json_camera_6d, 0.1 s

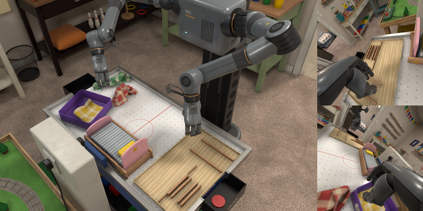R -265 -120 1467, 5 80 59, 19 58 -79, 32, tips 17 22 123, 26 71 124, 6 71 125, -15 71 121. L 124 95 1226, 2 57 82, -12 -82 56, 24, tips 17 -26 124, 25 -67 125, 6 -67 125, -14 -68 121. Base. Camera 1070, -4 -72 -69
{"right": {"position": [-0.265, -0.120, 1.467], "rotation": [0.980, -0.154, 0.126, 0.193, 0.576, -0.794], "gripper": 0.032, "thumb": [0.017, 0.022, 0.123], "index": [0.026, 0.071, 0.124], "middle": [0.006, 0.071, 0.125], "ring": [-0.015, 0.071, 0.121]}, "left": {"position": [0.124, 0.095, 1.226], "rotation": [-0.992, 0.113, -0.056, -0.125, -0.816, 0.564], "gripper": 0.024, "thumb": [0.017, -0.026, 0.124], "index": [0.025, -0.067, 0.125], "middle": [0.006, -0.067, 0.125], "ring": [-0.014, -0.068, 0.121]}, "base": [0.000, 0.000, 0.000]}

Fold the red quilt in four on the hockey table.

{"right": {"position": [-0.258, -0.123, 1.474], "rotation": [0.940, -0.256, 0.227, 0.335, 0.559, -0.758], "gripper": 0.033, "thumb": [0.017, 0.022, 0.123], "index": [0.026, 0.071, 0.124], "middle": [0.006, 0.071, 0.125], "ring": [-0.015, 0.071, 0.121]}, "left": {"position": [0.124, 0.095, 1.225], "rotation": [-0.992, 0.113, -0.056, -0.125, -0.816, 0.564], "gripper": 0.025, "thumb": [0.017, -0.026, 0.124], "index": [0.025, -0.067, 0.125], "middle": [0.006, -0.068, 0.125], "ring": [-0.015, -0.068, 0.121]}, "base": [0.000, 0.000, 0.000]}
